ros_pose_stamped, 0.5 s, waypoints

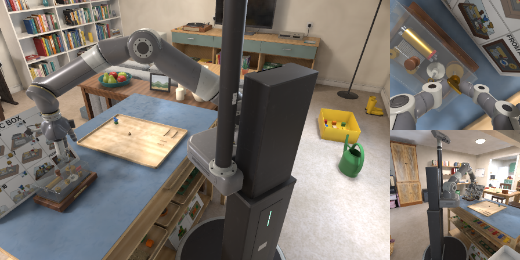R 423 576 930, 0 0 -100, 98 -20 0, 12, tips 0 -19 176, 30 105 171, 0 17 178, -30 110 168. Base. Camera -539 561 1566, 72 -45 -54, -53 -85 0
pose: {position: {x: 0.4226, y: 0.5764, z: 0.9305}, orientation: {x: 0.774, y: 0.633, z: 0.000, w: 0.001}}
gripper: {position: 0.0125}
thumb: {thumb_x: 0.0000, thumb_y: -0.0190, thumb_z: 0.1757}
index: {index_x: 0.0303, index_y: 0.1046, index_z: 0.1713}
middle: {middle_x: 0.0000, middle_y: 0.0168, middle_z: 0.1780}
ring: {ring_x: -0.0303, ring_y: 0.1104, ring_z: 0.1679}
base: {forward: 0.0000, left: 0.0000, turn_left: 0.000}

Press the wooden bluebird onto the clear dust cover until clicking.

pose: {position: {x: 0.4233, y: 0.5782, z: 0.9293}, orientation: {x: 0.599, y: 0.800, z: 0.000, w: 0.002}}
gripper: {position: 0.0215}
thumb: {thumb_x: 0.0000, thumb_y: -0.0231, thumb_z: 0.1758}
index: {index_x: 0.0303, index_y: 0.1176, index_z: 0.1629}
middle: {middle_x: 0.0000, middle_y: 0.0215, middle_z: 0.1779}
ring: {ring_x: -0.0303, ring_y: 0.1194, ring_z: 0.1618}
base: {forward: 0.0000, left: 0.0001, turn_left: 0.000}
